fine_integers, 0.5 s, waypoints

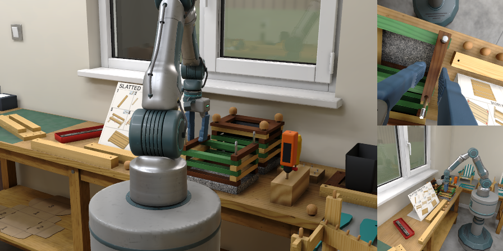R 523 21 143, 0 1 -100, 33 94 1, 33. Base. Camera -1107 -351 647, 94 22 -27, 23 -97 0
52294,2099,14297,-5259,-30941,-90,3256,0,0,0

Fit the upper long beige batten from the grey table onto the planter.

51607,-931,22624,-3907,-31158,-84,3256,34,66,4
